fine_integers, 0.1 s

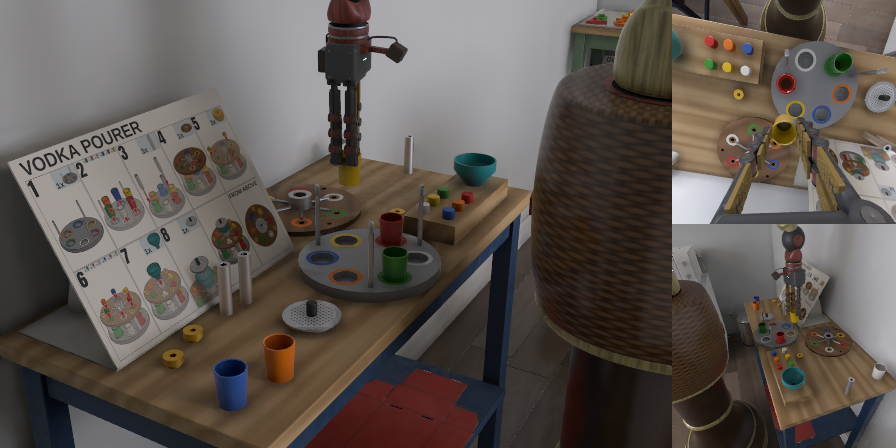R 518 -55 993, 0 -1 -100, -7 100 -1, 40. Camera 37 1176 1448, 35 -84 -41, -93 -38 -1
51807,-5507,99302,1041,-31380,146,3962

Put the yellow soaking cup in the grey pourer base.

51151,-2529,97873,1041,-31355,-3,3693
